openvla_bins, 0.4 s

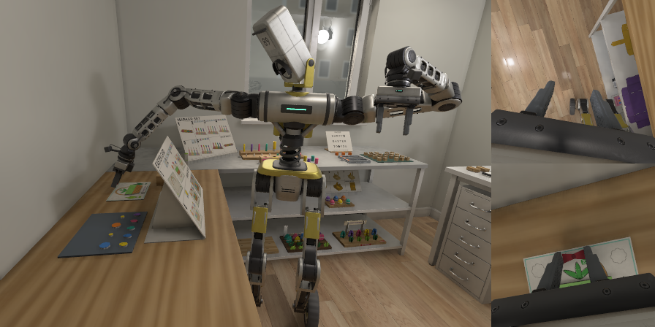R -591 88 1198, -44 88 18, -19 -29 94, 35. L 425 -98 765, -14 99 -4, -95 -13 29, 60. Base. Camera 495, 4 -96 -29

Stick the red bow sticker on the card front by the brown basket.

128 137 131 128 128 128 70 128 128 128 128 128 128 138 128 128 128
